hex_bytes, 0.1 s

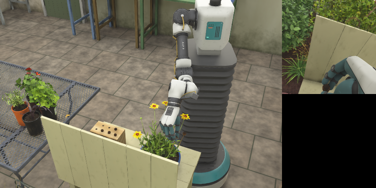R 139 927 924, 21 94 -26, -62 -8 -78, 10, tips 15 34 125, 24 59 126, 6 57 126, -10 40 66, -22 39 60. Base. Camera 1269, -1 59 80, 100 2 0

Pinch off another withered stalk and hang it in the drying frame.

800800800800800800FFF8018197FA7F67E87FD8017E57F88008008008028007EE800800800
